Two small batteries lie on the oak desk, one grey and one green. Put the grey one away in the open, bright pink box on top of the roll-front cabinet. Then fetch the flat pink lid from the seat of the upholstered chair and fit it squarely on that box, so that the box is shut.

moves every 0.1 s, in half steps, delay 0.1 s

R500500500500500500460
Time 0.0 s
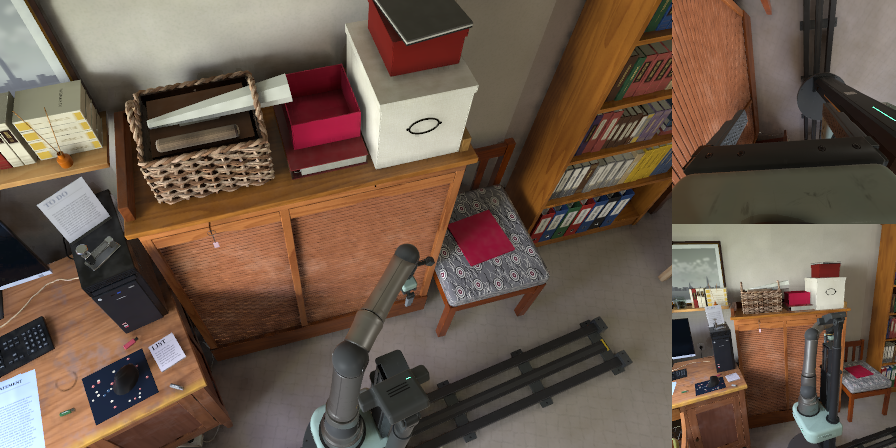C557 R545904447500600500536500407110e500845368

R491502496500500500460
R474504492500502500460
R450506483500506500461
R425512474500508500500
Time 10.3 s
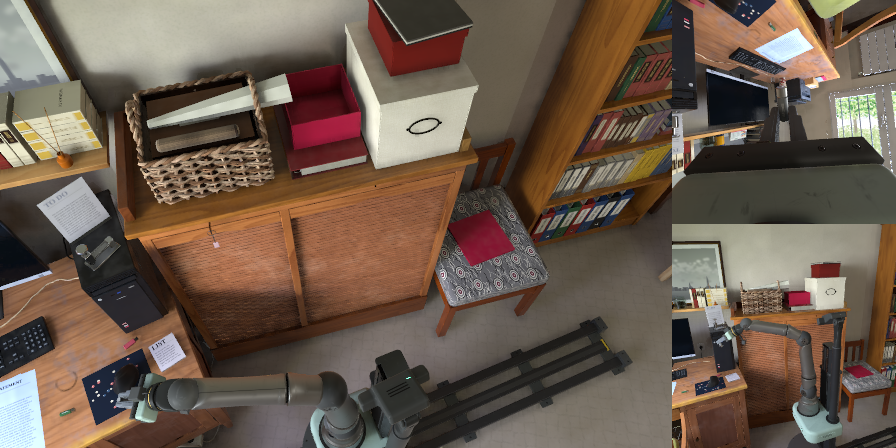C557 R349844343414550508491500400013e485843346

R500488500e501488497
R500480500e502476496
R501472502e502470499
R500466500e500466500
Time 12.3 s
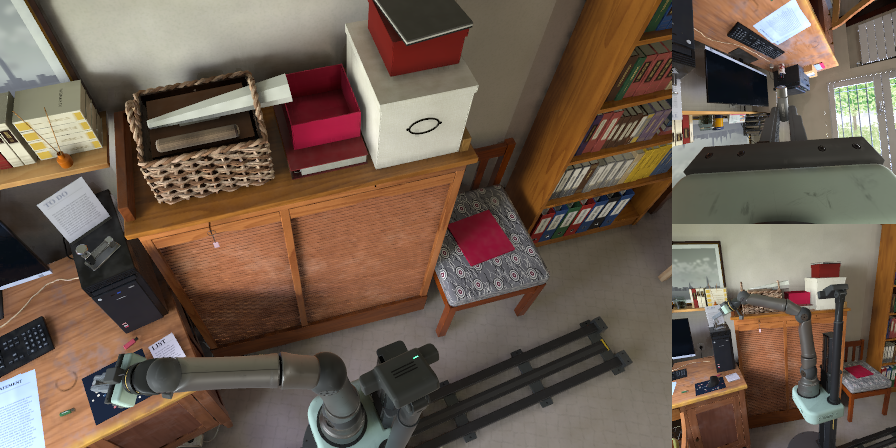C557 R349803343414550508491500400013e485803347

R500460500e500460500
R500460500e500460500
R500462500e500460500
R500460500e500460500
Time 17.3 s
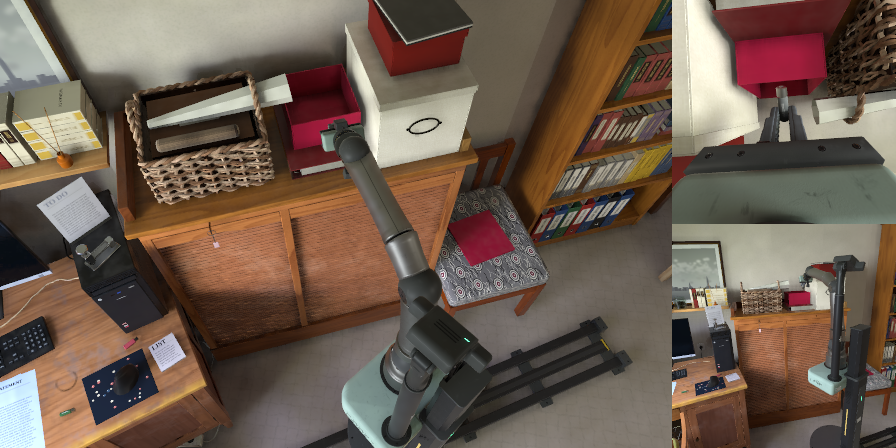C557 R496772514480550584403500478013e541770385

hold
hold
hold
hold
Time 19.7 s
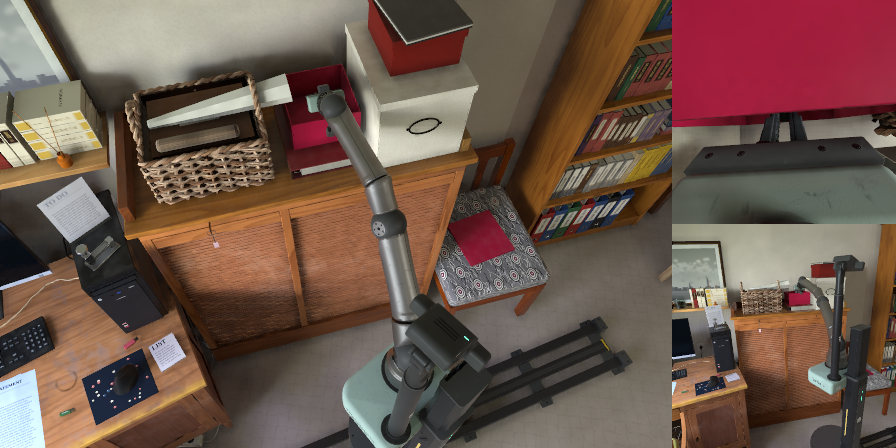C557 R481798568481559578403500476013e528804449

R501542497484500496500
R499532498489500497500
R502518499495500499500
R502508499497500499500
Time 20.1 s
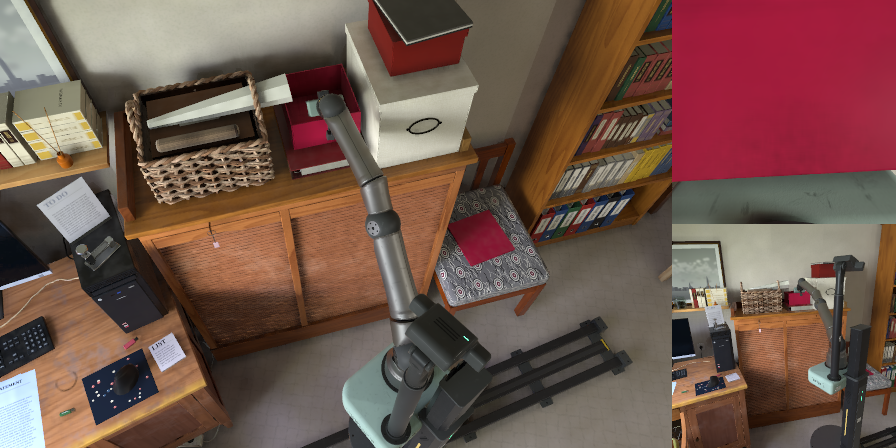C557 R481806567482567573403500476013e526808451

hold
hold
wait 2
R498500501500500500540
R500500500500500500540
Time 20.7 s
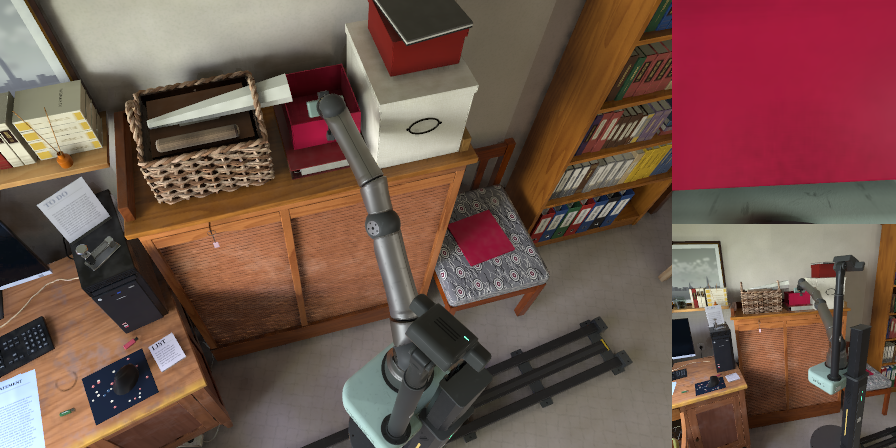C557 R481806567482567572403500476013e525808452

R500500500500500500540
R500500500500500500540
R498500501500500500540
hold
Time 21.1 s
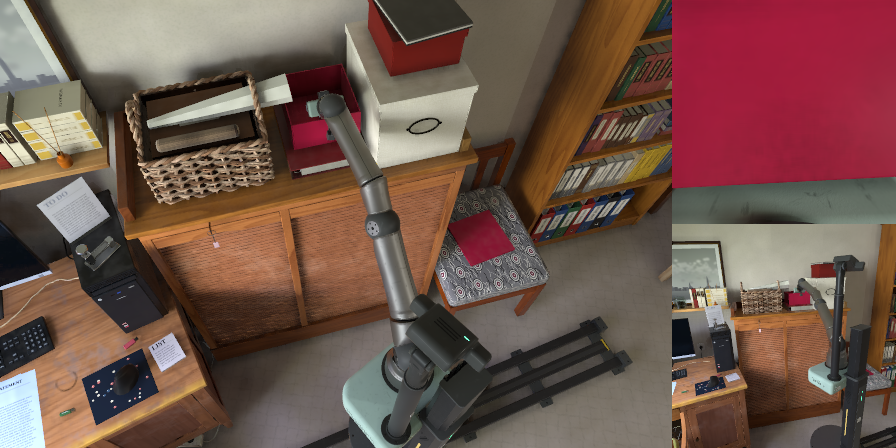C557 R481806567482567572403500476100e525808452

R502500499
hold
R500498500
R498488501503500501500
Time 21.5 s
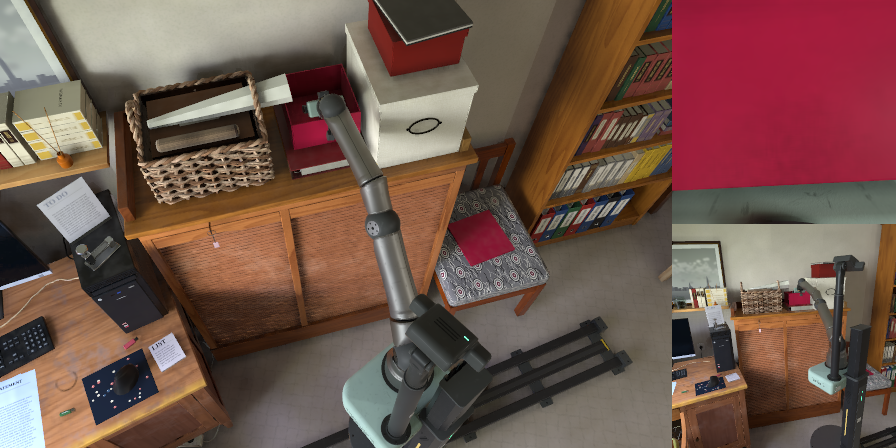C557 R482806567482567572403500476100e525808452

R498478501508500502500
R501456502516500504500
R503440501522500506500
R500432500525500506500e529468478
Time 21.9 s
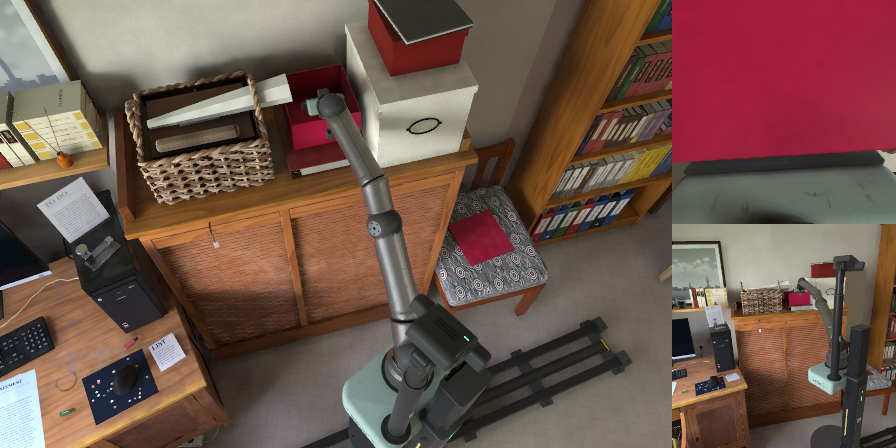C557 R481798568481560578403500476100e528803448

R499428498526500505500e525472479
R502428496526500505500e523468475
R504432484522500506500
R514450448
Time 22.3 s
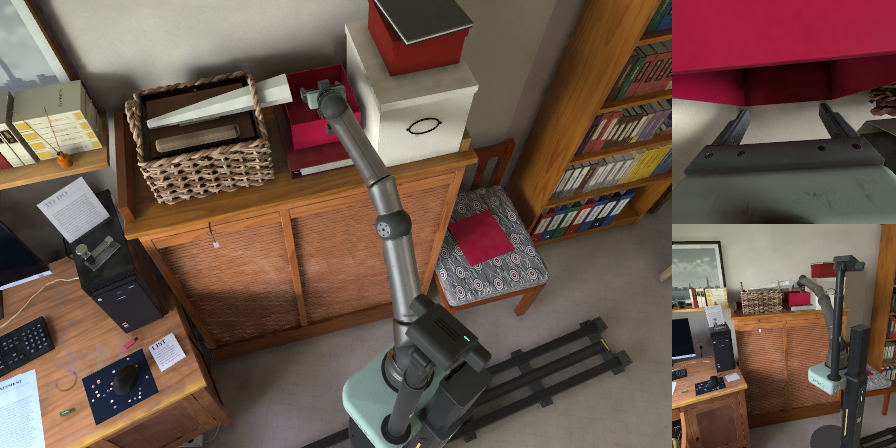C557 R482781566479541589403500477100e534796442

R522470411500500500500
R530480385492500498500
R531488378487500498500
R531492378486498496500
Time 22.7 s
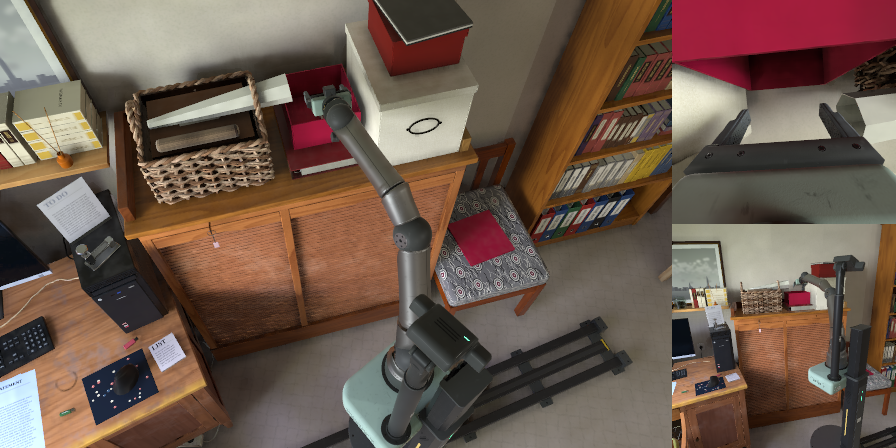C557 R487776547479543588403500477100e545779419

R531494378486498496500
R528506382484500496500
R526522385481500495500
R524542391479500496500
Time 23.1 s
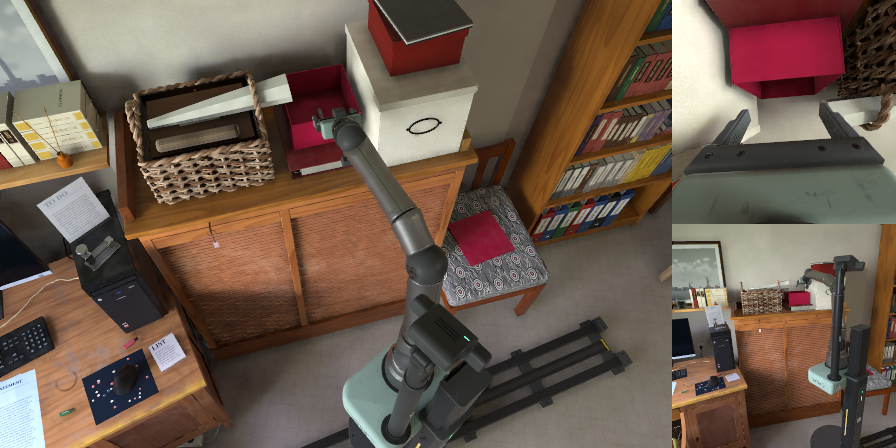C557 R493777520480552583403500477100e544771391

R524556398478500494500
R521572402477498493500
R518584404475498494500e462510411
R511590408475498494500e470512425
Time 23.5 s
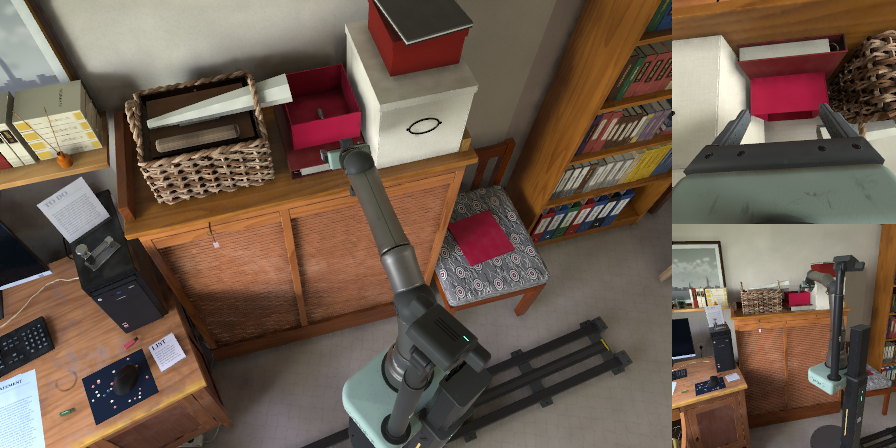C557 R498791498482565574403501477100e533772367

R503594415475496494500e481512439
R493598421474494492500
R483602427474494492500
R472606433474492492500
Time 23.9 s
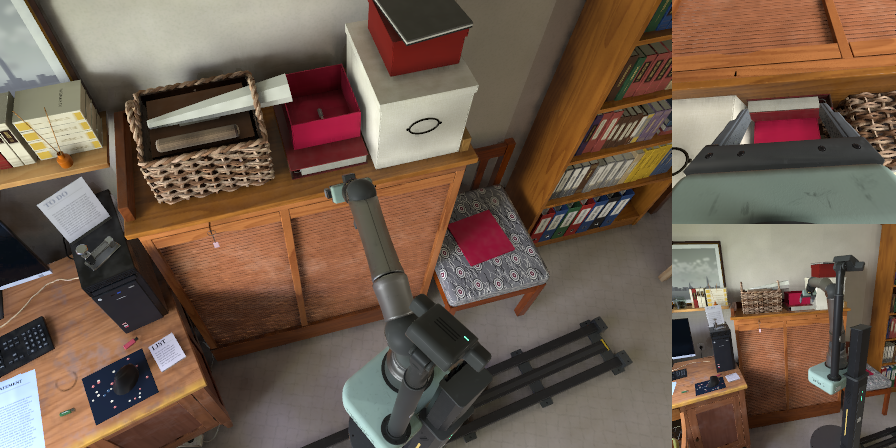C557 R498812479484578561404501474100e531774356

R465610437474492492500
R463610441476492491500e497500502
R463610441476490491500e496498509
R463610441476490491500e500496521
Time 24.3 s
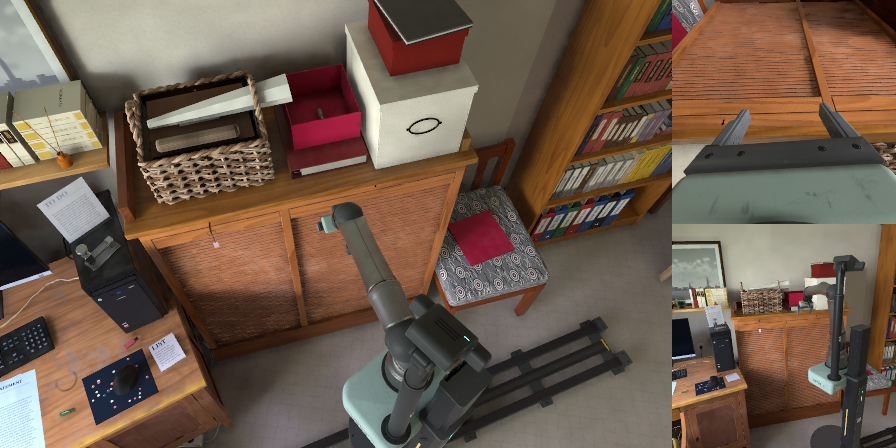C557 R490836466487588545405502468100e530774356

R463608441476490491500e505492532
R462606439477490493500
R463604441477492493500
R470590448480492493500
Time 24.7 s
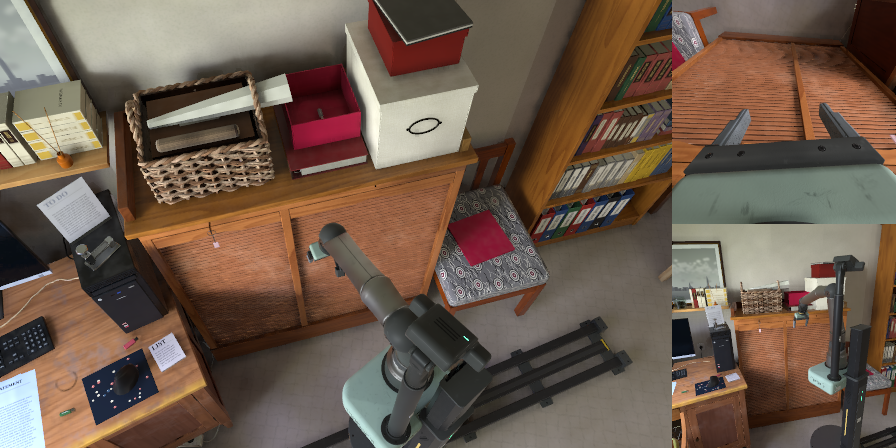C557 R482860452490596527408502460100e532772366

R476578459483494494500
R479568464485494495500
R481550472489496497500
R486534480493496500500e546510607
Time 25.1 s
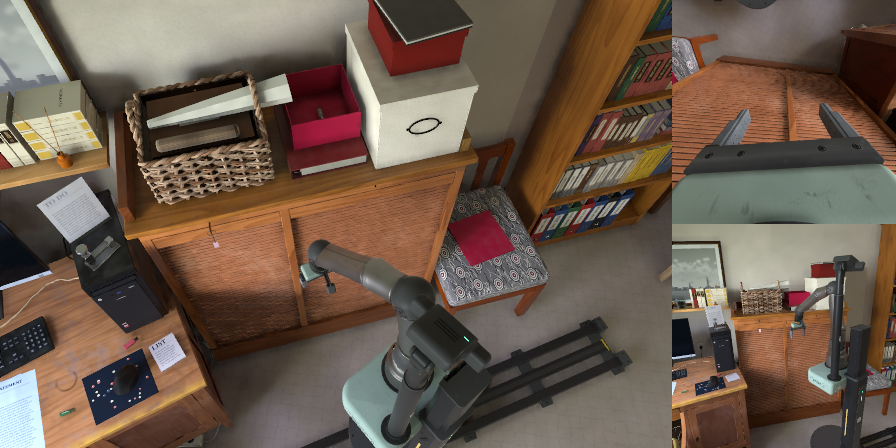C557 R477877443494599515410501456100e541771389

R491518489496498500500e523508559
hold
R499500498
hold
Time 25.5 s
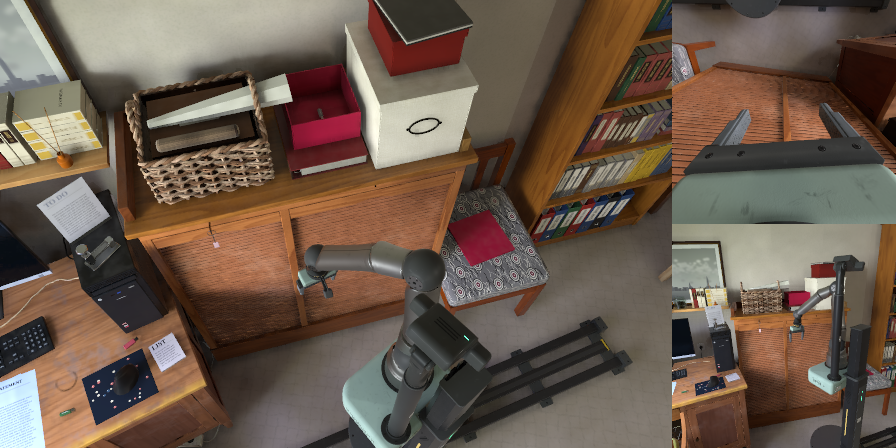C557 R475880441494599512411500455100e544772396

hold
B499497500
B497492500
B496487500
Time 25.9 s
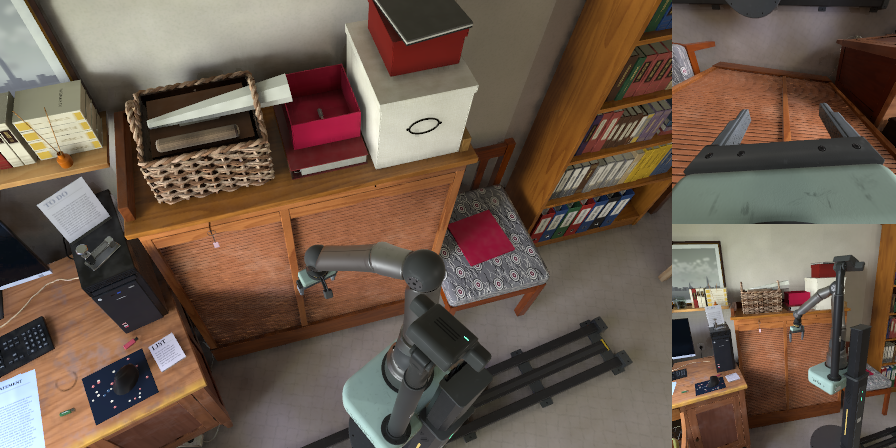C557 R476881441494599512411500455100e545772397

B495482500
B492478500
B491473500
B491469500
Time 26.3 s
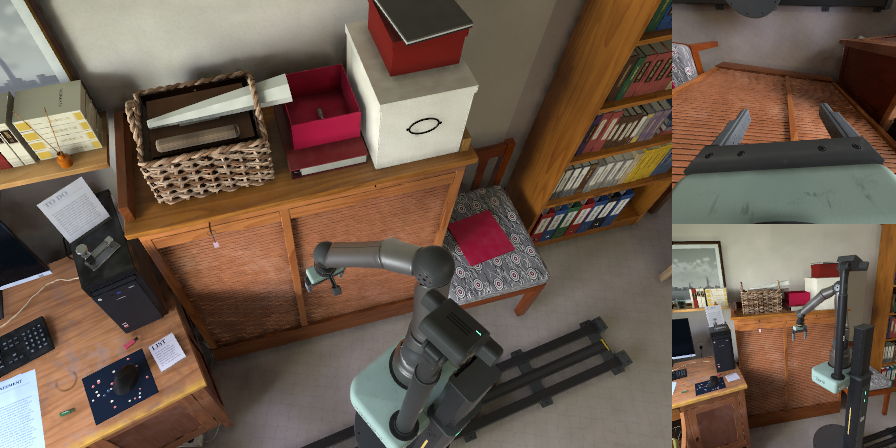C557 R485880444494599512411500455100e555772400

B489465500
B487460500
B486456500
B485453500
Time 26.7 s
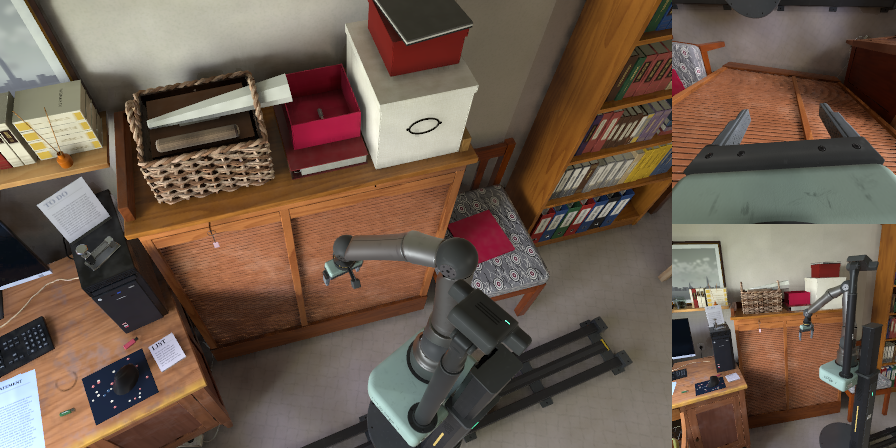C557 R501880450494599512411500455100e572772407

B484450500
B483446500
B482443500
B481440499
